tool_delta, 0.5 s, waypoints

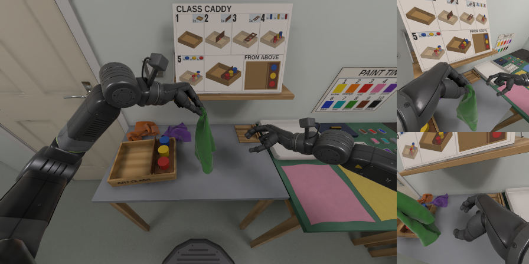R 197 390 346, -76 64 6, 8 0 100, 55, tips 15 12 124, 24 82 125, 7 82 125, -10 41 66, -21 39 59. L 4 250 357, 67 74 -7, -25 13 -96, 0, tips 16 -38 126, 24 -49 125, 6 -47 126, -10 -43 56, -22 -42 51. Base. Head 0 42. Camera 612, 0 70 72, 100 0 0

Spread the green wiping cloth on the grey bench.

R500500500500500500499t500501500r500500500l500500500 L500500500t500484495i499504498m499505497r500500500l500500500 B500500500
